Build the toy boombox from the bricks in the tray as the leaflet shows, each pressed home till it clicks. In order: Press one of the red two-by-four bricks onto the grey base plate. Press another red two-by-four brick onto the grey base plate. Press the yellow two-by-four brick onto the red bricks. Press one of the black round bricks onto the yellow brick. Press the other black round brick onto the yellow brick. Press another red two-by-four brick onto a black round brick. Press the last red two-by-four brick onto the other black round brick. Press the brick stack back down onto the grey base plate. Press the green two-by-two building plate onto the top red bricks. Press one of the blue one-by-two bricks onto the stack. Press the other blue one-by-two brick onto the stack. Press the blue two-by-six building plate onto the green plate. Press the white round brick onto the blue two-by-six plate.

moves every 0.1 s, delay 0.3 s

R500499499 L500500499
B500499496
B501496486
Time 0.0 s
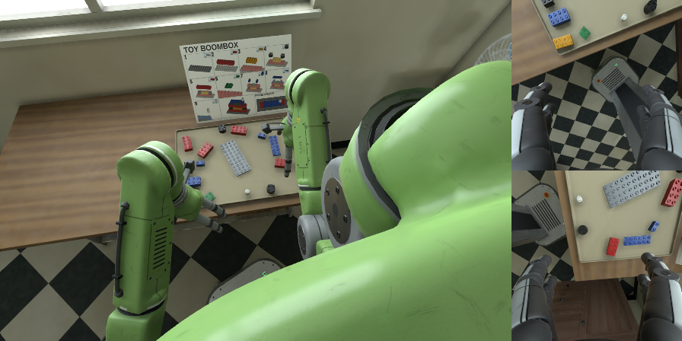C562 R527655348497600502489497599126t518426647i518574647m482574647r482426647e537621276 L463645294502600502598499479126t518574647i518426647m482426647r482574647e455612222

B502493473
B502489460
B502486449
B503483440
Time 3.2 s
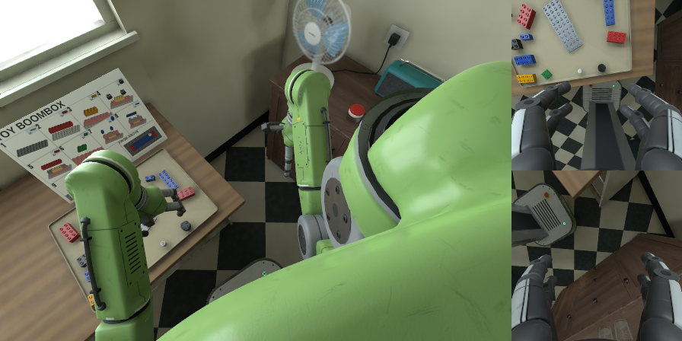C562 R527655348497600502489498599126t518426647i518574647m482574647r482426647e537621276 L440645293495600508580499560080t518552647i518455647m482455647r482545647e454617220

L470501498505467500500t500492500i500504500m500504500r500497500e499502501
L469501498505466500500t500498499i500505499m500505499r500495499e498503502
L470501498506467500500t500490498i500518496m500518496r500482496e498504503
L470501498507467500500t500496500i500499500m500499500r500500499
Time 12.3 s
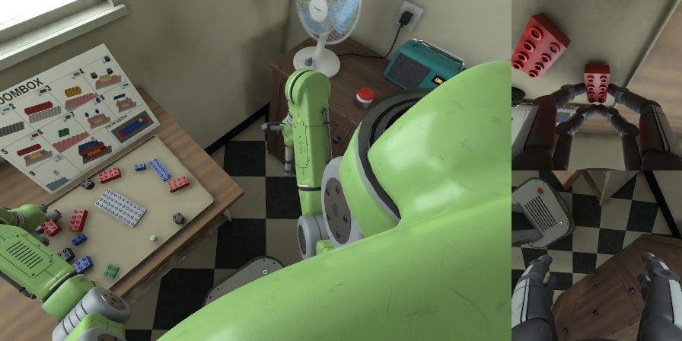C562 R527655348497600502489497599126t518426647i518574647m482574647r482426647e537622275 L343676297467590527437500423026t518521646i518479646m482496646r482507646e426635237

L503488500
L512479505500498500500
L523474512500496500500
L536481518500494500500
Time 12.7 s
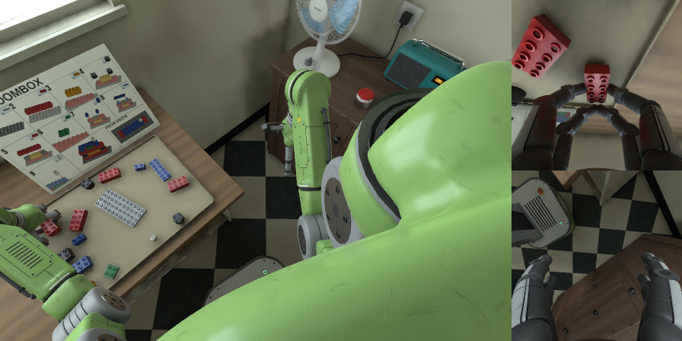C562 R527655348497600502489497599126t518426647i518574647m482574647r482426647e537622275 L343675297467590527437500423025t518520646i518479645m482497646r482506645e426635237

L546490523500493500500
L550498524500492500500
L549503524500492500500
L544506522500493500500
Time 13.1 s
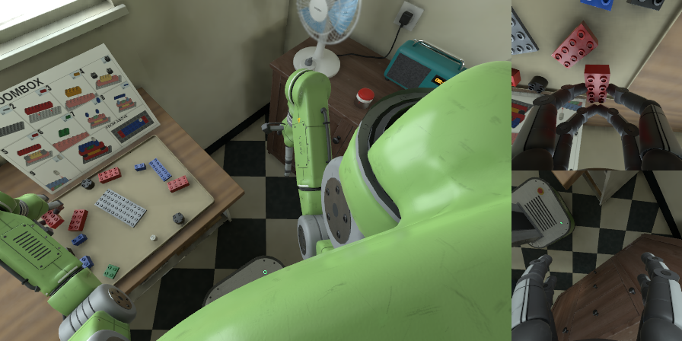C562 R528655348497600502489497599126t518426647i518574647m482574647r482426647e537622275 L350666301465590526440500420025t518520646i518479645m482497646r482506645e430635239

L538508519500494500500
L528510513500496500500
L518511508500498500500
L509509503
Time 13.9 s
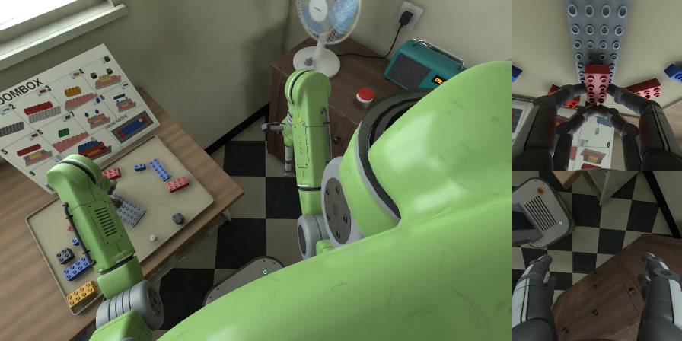C562 R527655348497600502489498599126t518426647i518574647m482574647r482426647e537622275 L381671317460590519455499411025t518520646i518479645m482497646r482506645e442638241

hold
hold
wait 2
L498500500499500500500
L496501500
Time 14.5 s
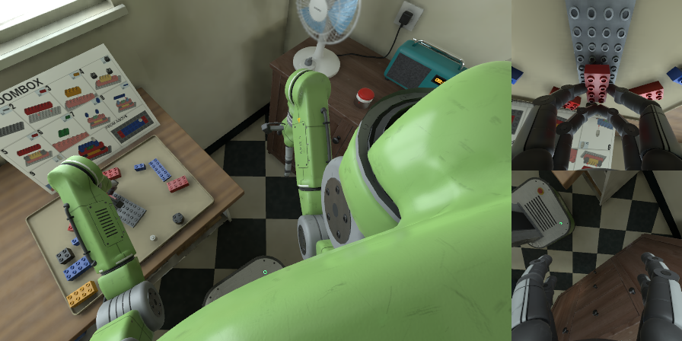C562 R527655348497600502489498599126t518426647i518574647m482574647r482426647e537622275 L381672317461590519455500411025t518520646i518479645m482497646r482506645e442638240

L497502500
L500502500
L501501499
L501501499
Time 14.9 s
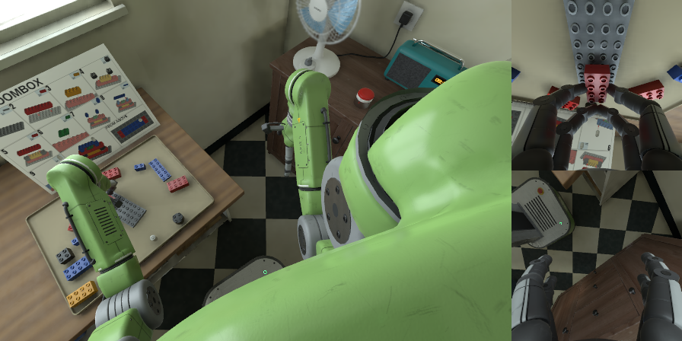C562 R527655348497600502489498599126t518426647i518574647m482574647r482426647e537622275 L381672317461590519455499411025t518520646i518479645m482497646r482506645e441638241

L500501499
hold
hold
hold
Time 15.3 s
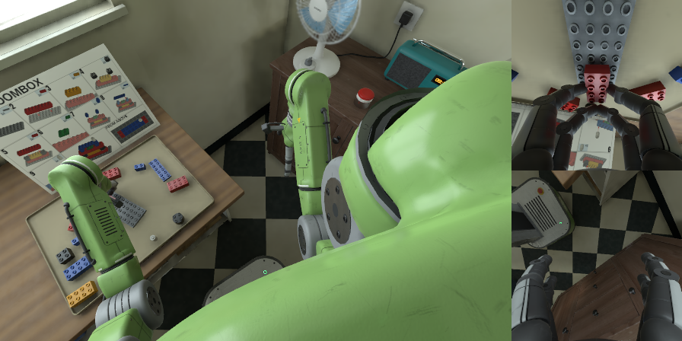C562 R527655348497600502489497599126t518426647i518574647m482574647r482426647e537622275 L380673317461590519455499411025t518520646i518479645m482497646r482506645e441638241

hold
L500505499
L500509499
L500512499
L500516499
L500519499
L500520499
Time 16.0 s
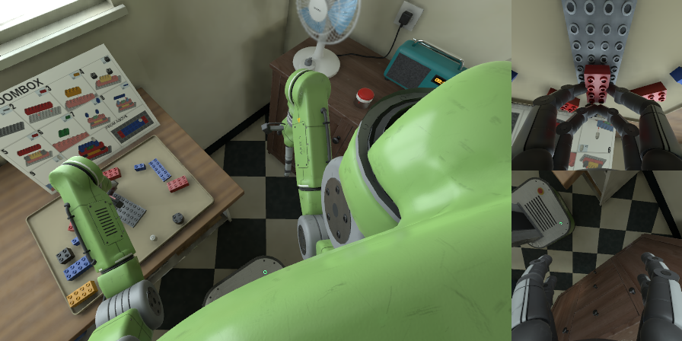C562 R527655348497600502489497599126t518426647i518574647m482574647r482426647e537622276 L380674318461590519455499411025t518520646i518479645m482497646r482506645e441638241

L500520499
Li500535484m500534475
hold
hold
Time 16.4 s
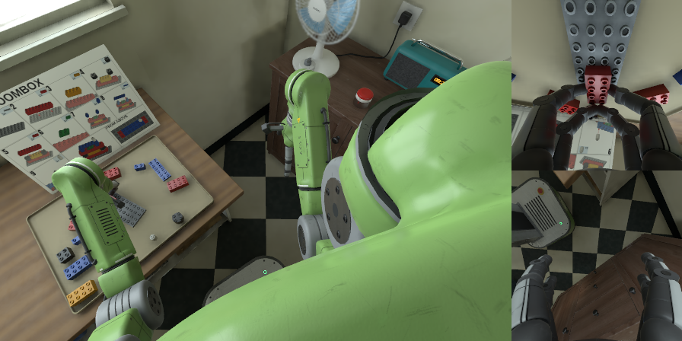C562 R527655348497600502489497599126t518426647i518574647m482574647r482426647e536622276 L379675319460590520455500411024t518521645i518480644m482497646r482506645e440638242

L500512498t500486495i500519494m500519489r500481490
L500505498t500499500i500501500m500501500r500499500
L500502498t500501500i500499500m500499500r500501500
L500499498t500501500m500499500r500501500
L500495498t500502500i500499500m500498500r500501500
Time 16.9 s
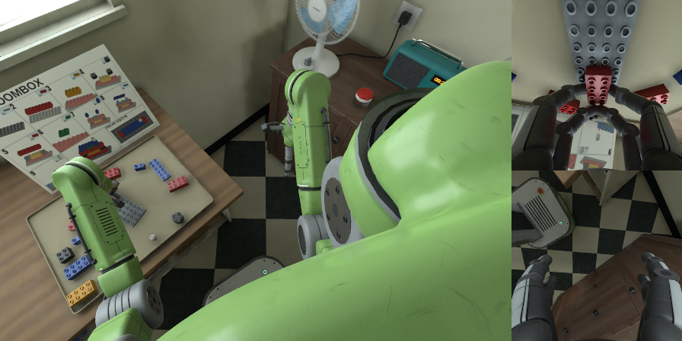C562 R527655348497600502489497599126t518426647i518574647m482574647r482426647e536622276 L380675318461590519455499411025t518522646i518480644m482496646r482507646e440638242

L500491499t500502500i500499500m500498500r500502500
L500487501500499501500t500509500i500491501m500488500r500512500
L500486504500496500500t500513500i500485501m500477500r500523500
L498487510500488500500t500510500i500488501m500476500
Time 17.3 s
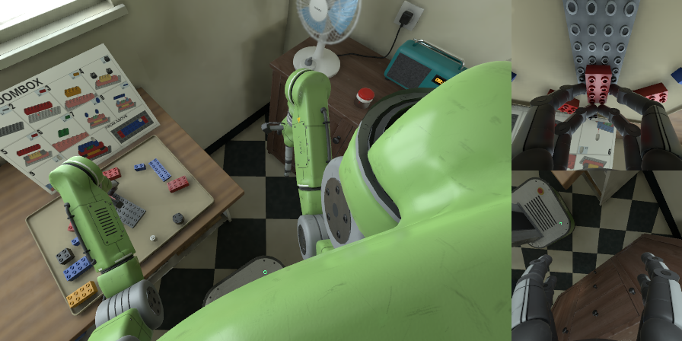C562 R527655348497600502489498599126t518426647i518574647m482574647r482426647e537621275 L380674317461590518455499411031t518525646i518478645m482494646r482509646e441638241

L496488515500480500500t500503500i500494501m500483500
L496490518500477500500t500498501i500500501r500506500
L496492519500476500500t500497500i500502500
L497494519501476500500t500498500i500502500
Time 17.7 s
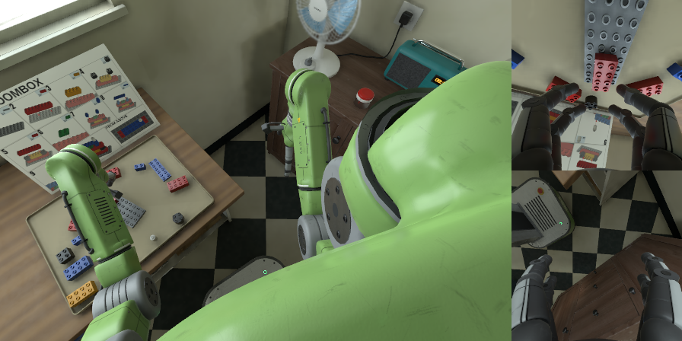C562 R527655348497600502489497599126t518426647i518574647m482574647r482426647e537622276 L379668321459590513467499406055t518536646i518465646m482472646r482529646e440636246

L497495519501476500500
L497498519500476500500
L497502518500477500500
L498510514501478500500
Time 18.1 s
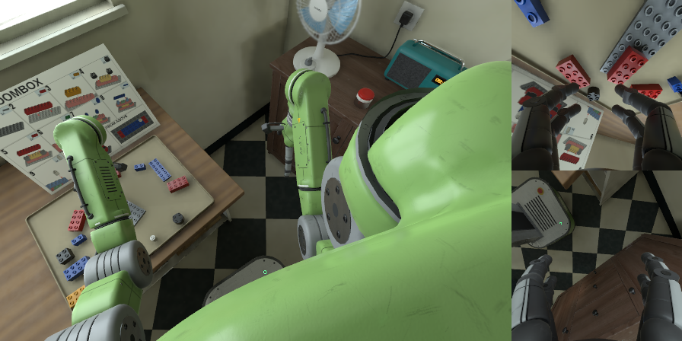C562 R527655348497600502489498599126t518426647i518574647m482574647r482426647e537622275 L378666328457590500498499400051t518534646i518466646m482467646r482533646e436628259

L499515509501480500500
L500513503501488500500
L500509500
hold
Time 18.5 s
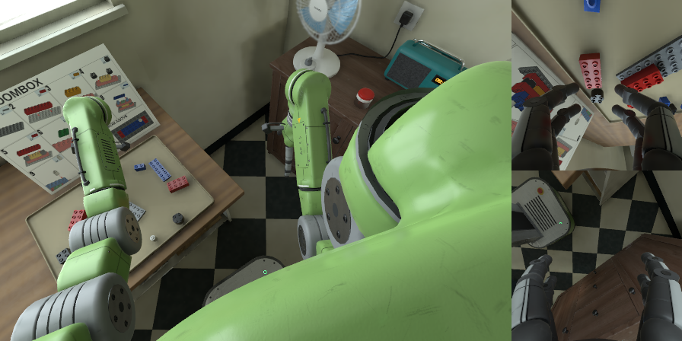C562 R527655347497600502489497599126t518426647i518574647m482574647r482426647e537622275 L376668335460590483538499407051t518534646i518466646m482467646r482533646e431617273

L500500498
hold
hold
hold
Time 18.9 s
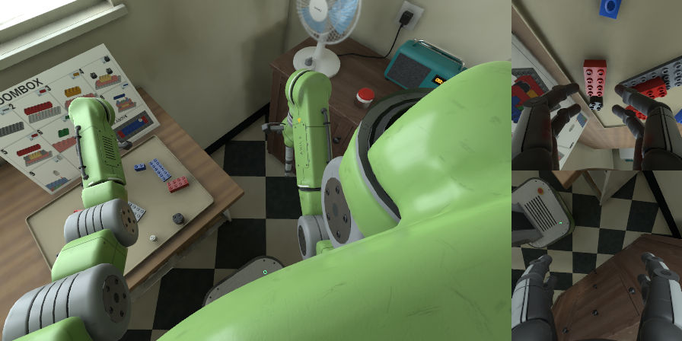C562 R528655347497600502489497599126t518426647i518574647m482574647r482426647e537622275 L376672336461590481544500410051t518534646i518467646m482467646r482533646e430614277

L499502499t500495500i500505500m500505500r500495500
L498505499
L498505500r500495500
L499505499t500496500i500505500m500505500r500495500
L500504498t500496500r500495500
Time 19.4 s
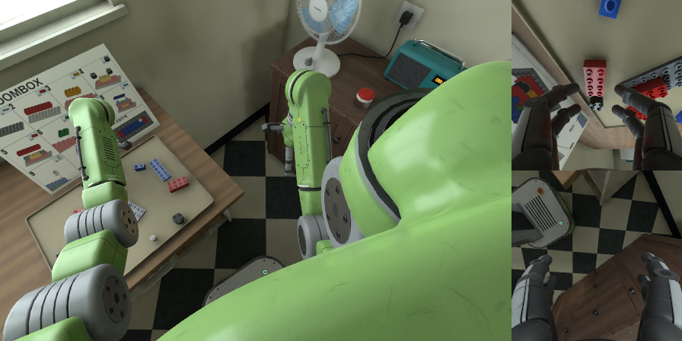C562 R527655347497600502489498599126t518426647i518574647m482574647r482426647e537622275 L376672336461590481544500410049t518532646i518467646m482468646r482532646e430614276

L500503499t500496500i500504500m500505500r500495500
L500502499t500496500i500504500m500504500r500495500
Lt500496500i500504500m500504500r500495500
Lt500496500i500504500m500504500r500496500
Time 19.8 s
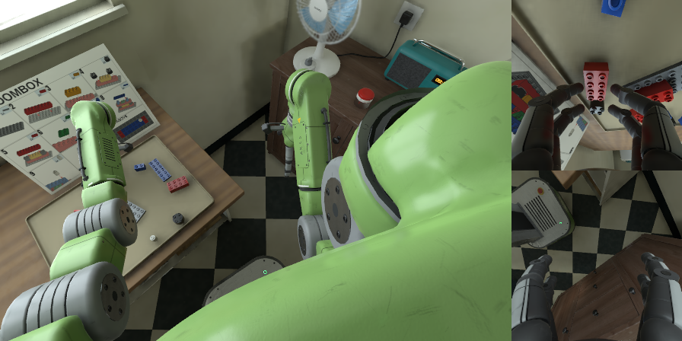C562 R528655347497600502489498599126t518426647i518574647m482574647r482426647e537622275 L375675336461590481544500410037t518526646i518473646m482474646r482525646e430614277

Lt500499500i500504500m500504500r500496500
Lt500501500i500499500m500504500r500496500
Li500499500m500504500r500496500
Lm500504500r500495500
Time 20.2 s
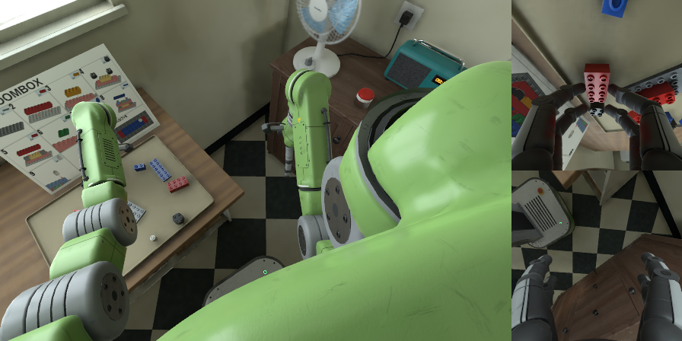C562 R528655347497600502489498599126t518426647i518574647m482574647r482426647e537622275 L375676336461590481544500410029t518522646i518477647m482479646r482520646e430614277

Lm500504500r500495500
Lm500504500r500495500
Lm500504500r500495500
Lm500504500r500495500
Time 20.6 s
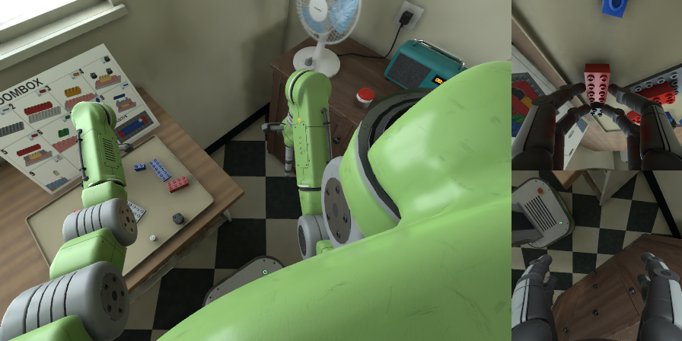C562 R528655347497600502489498599126t518426647i518574647m482574647r482426647e537622275 L375676336461590481544500410031t518523647i518476647m482483646r482516646e430614277

Lm500504500r500495500
Lm500505500r500495500
Lm500505500
Lm500505500
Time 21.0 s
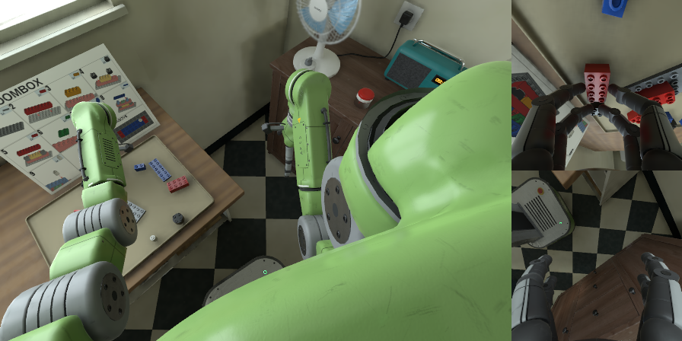C562 R528655347497600502489498599126t518426647i518574647m482574647r482426647e537622275 L375676336461590481544500410031t518523647i518476647m482488646r482509647e430614277

Lt500495499i500507498m500506497r500493497
Lt500484495i500522492m500520489r500478488
Lt500498499i500503499m500504498r500496498
Lt500489496i500516495m500518492r500483491
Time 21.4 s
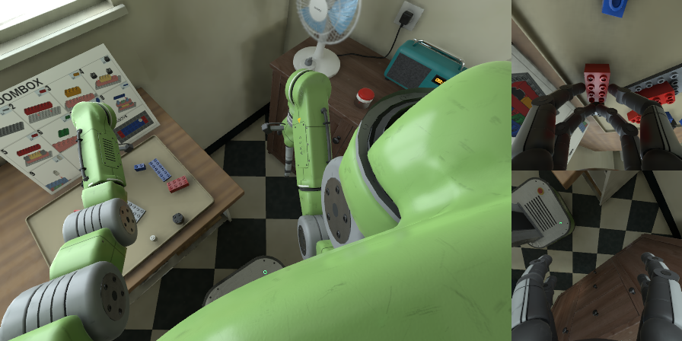C562 R528655347497600502489498599126t518426647i518574647m482574647r482426647e537622275 L375676336461590481544500410031t518523647i518476647m482492647r482506647e430614277

Lt500479491i500530487m500530482r500471481
Lt500474488i500537481m500536475r500464474
hold
L500496498t501474488m500535475
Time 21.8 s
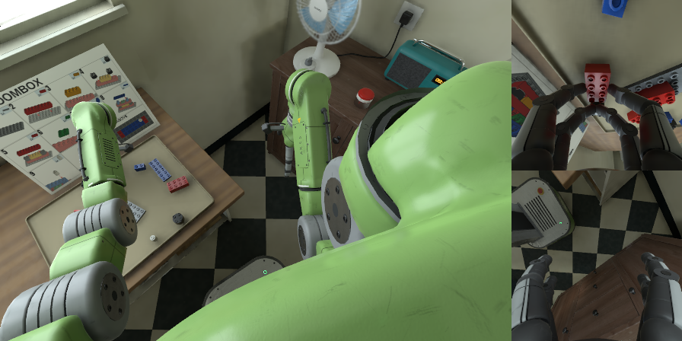C562 R528655347497600502489498599126t518426647i518574647m482574647r482426647e537622275 L375676336461590481544500410027t518522646i518478646m482493646r482505646e430614277

L501490497
L504484492500505500500
L510481483500514500500
L515482476500521500500
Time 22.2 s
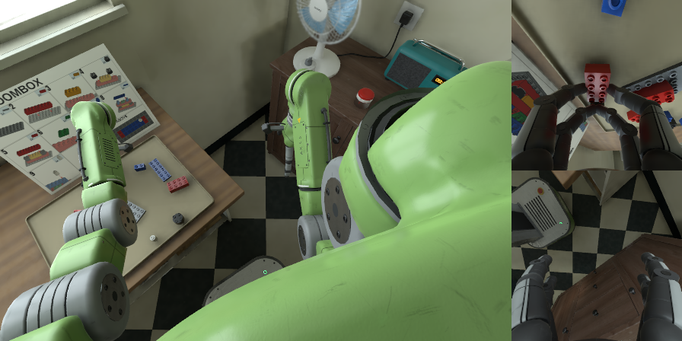C562 R528655347497600502489498599126t518426647i518574647m482574647r482426647e537622275 L375674336461590481543500410025t518520646i518479646m482495646r482504646e430614277

L518487472499524500500
L518491471498525500500
L518494471498526500500
L518496471499526501500
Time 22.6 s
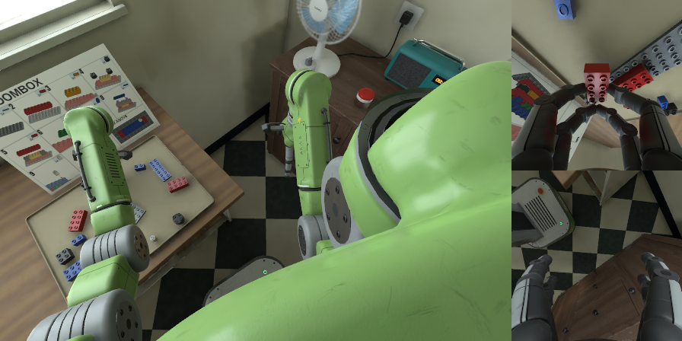C562 R528655347497600502489498599126t518426647i518574647m482574647r482426647e537621275 L380667329458590492521501402025t519520646i518479646m482495646r482504646e434624266

L519498471499526501500
L518501473498525500500
L516505476499522500500
L511508482499516500500
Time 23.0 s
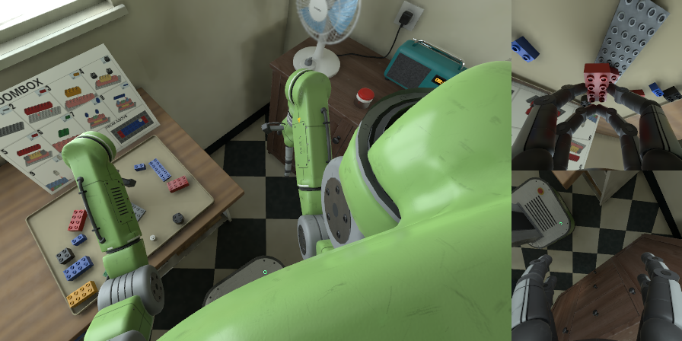C562 R527655348497600502489498599126t518426647i518574647m482574647r482426647e537622275 L387664319457590505487500401025t519520646i518479646m482495646r482504646e442634248

L505508491
L501506497
hold
hold
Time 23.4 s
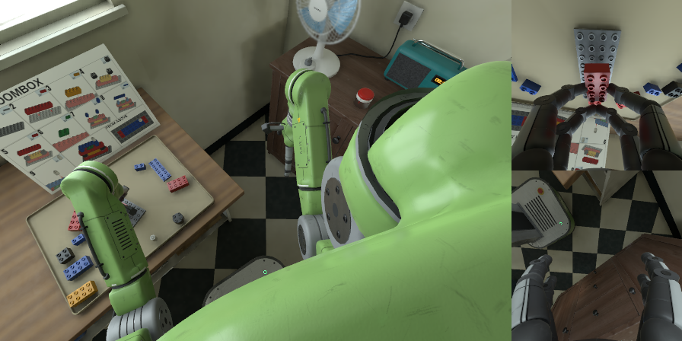C562 R527655348497600502489497599126t518426647i518574647m482574647r482426647e537622276 L394667310460590518455498411025t519520646i518479646m482495646r482504646e447639234

L501499499t499475488i501536481
Li501536481
Li501536481
Li502536481
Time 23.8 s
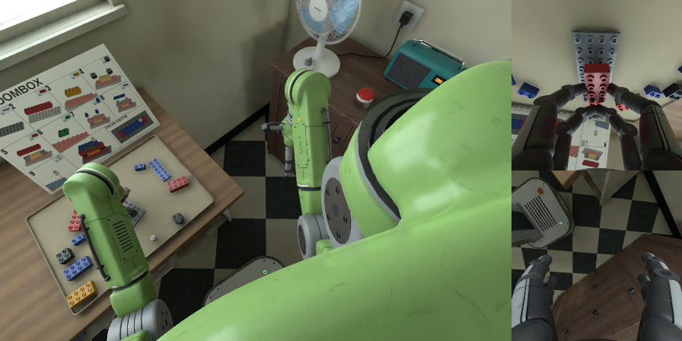C562 R527655348497600502489498599126t518426647i518574647m482574647r482426647e537622275 L394668309461590518455498411025t519520646i518479646m482495646r482504646e448639232

Li502536481
Li502536481
Li502536481
Li502536481
L500501500501501500500i502536481
L500504501502501499500i502536481
L499507501502501499500i502536481
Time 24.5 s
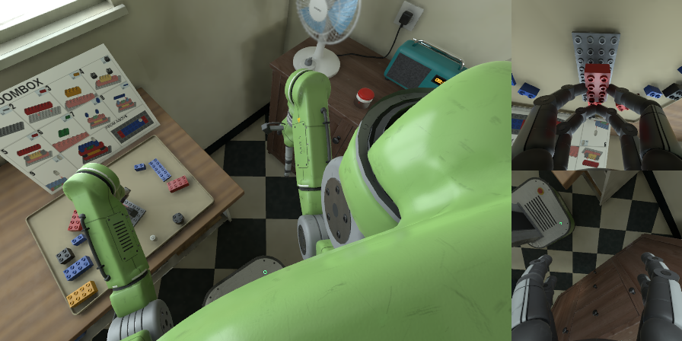C562 R527655348497600502489498599126t518426647i518574647m482574647r482426647e537622275 L394668309461590518455498411025t518520645i518479646m482495646r482504646e448639232

L499508500i501536481
L500507500i501536481
L500505500i501536481
L500504499i501536481
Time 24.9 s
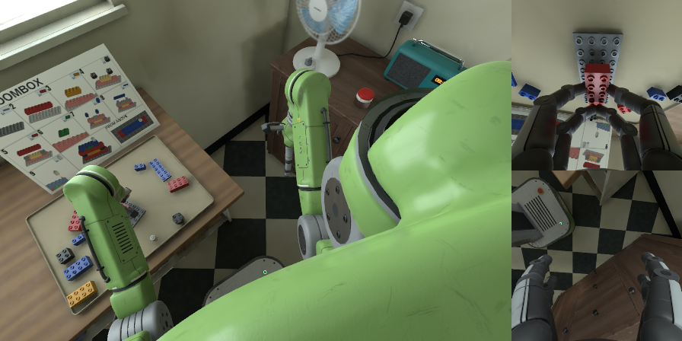C562 R527655348497600502489498599126t518426647i518574647m482574647r482426647e537622275 L394669310462590519454500411025t518520645i518479646m482495646r482504646e448640232

L500503499i501536481
L500502499i501536481
L500501499i501536481
L500501499i501536481
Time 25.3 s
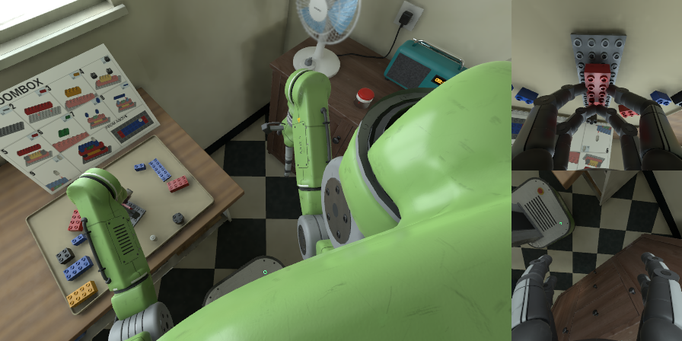C562 R527655348497600502489498599126t518426647i518574647m482574647r482426647e537622275 L394673310462590520454500411025t518520645i518479646m482495646r482504646e448640231

Li501536481
Li501536481
Li501536481
Li501536481
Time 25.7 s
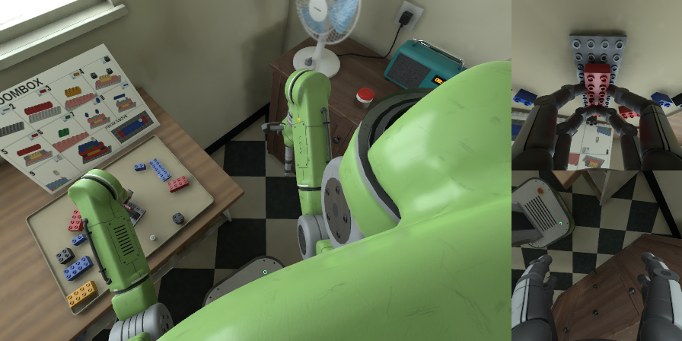C562 R527655348497600502489498599126t518426647i518574647m482574647r482426647e537622275 L394673310462590520454500411025t518520645i518479646m482495646r482504646e448641231

Li501536481
Li501536481
Li501536481
Li501536481
Li501536481
Li501536481
Li501536481
Li501536481
Li501536481
L500501499i501536481
L500505499i501536481
L501509499i501536481
L501513499i501536482
L500516499i501536482
L500518499
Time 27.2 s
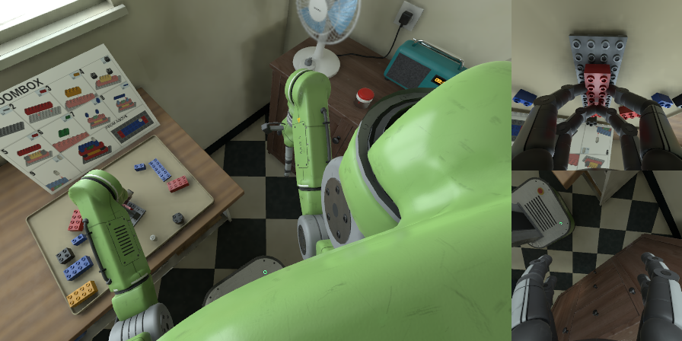C562 R527655348497600502489497599126t518426647i518574647m482574647r482426647e537622276 L394674310462590520454500411025t518520645i518479645m482495646r482504646e448641231

L500520499
R498500501 L500520499
L500520499499500499500
hold
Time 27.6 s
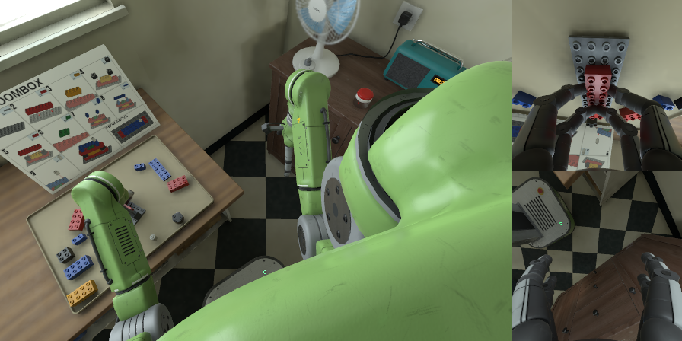C562 R527655348497600502489497599126t518426647i518574647m482574647r482426647e536622276 L393675311461590521454501411024t517521645i518480645m482495646r482504646e448641231

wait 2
L500512498t501486496i500519494m500519490r500480490
L500506498t500499500i500501500m500501500r500499500
L500502499t500501500i500500501m500499500r500501500
L500500499t500501500i500499500m500499500r500501500
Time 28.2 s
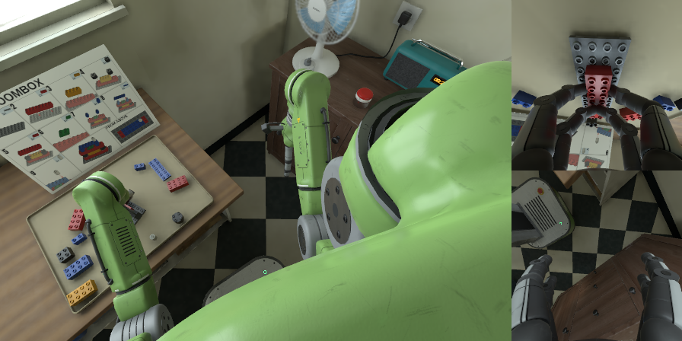C562 R527655348497600502489497599126t518426647i518574647m482574647r482426647e536622277 L393675312460589521454501411024t517521645i518481644m482495645r482504646e447641232

L499496499t500501500i500499500m500498500r500502500
L499492498t500502500i500498500m500497500r500502500
L499486496t500510500i500491500m500487500r500512500
L499482490500498500500t501514501i500486501m500477501r500522500
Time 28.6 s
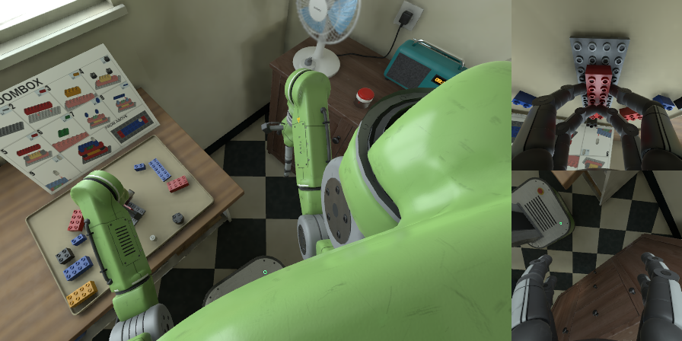C562 R527655348497600502489498599126t518426647i518574647m482574647r482426647e537621276 L394675310462590520454501411029t517524645i518478646m482494646r482506646e449641230

L495483475500490500500t501510501i500489501m500478501r500523500
L491487460499480499500t501503501i500495501
L490492453499475499500t500499500i500501500
L489496451499474499500t500497500
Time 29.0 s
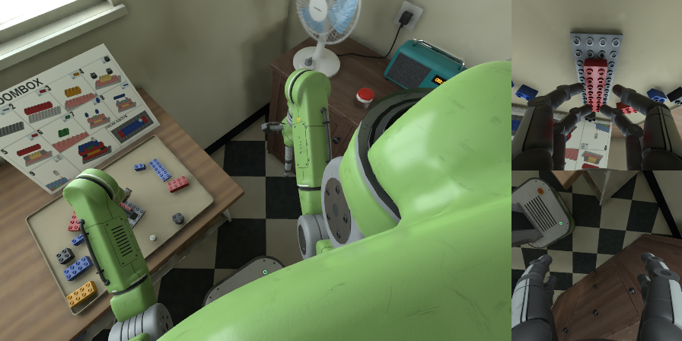C562 R527655348497600502489498599126t518426647i518574647m482574647r482426647e537621275 L394669308461590520455501411046t518533646i518471646m482482646r482517647e448640230

L489499450499473499500t500497500m500499500
L490500451499473499500
L490502451499473499500
L490503450499473499500
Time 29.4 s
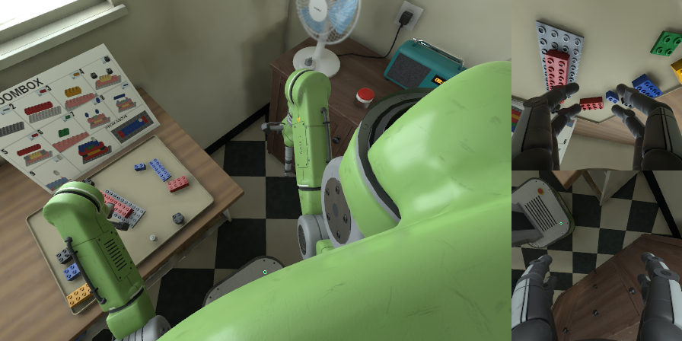C562 R527655348497600502489498599126t518426647i518574647m482574647r482426647e537622276 L390666289459591506487501401053t518536647i518466647m482468647r482532647e451640224

L491505449499473499500
L491507451500474499500
L492508457500476500500
L494510465499480500500
